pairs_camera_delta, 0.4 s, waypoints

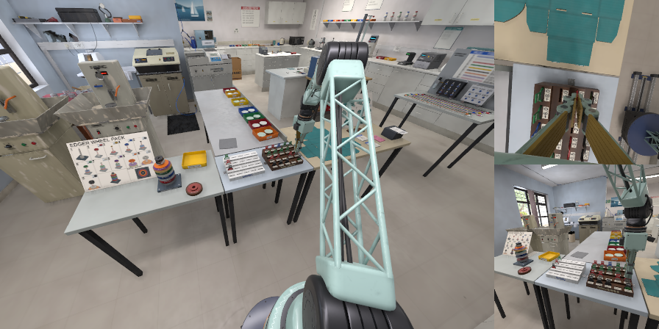R 364 -112 1199, 0 76 65, 33 61 -72, 2. Camera 786, 0 -76 -65

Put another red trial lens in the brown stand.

position x=+0 y=+6 z=+5 rotation rx=+0.3 ry=+0.0 rz=+0.0 grip=-2
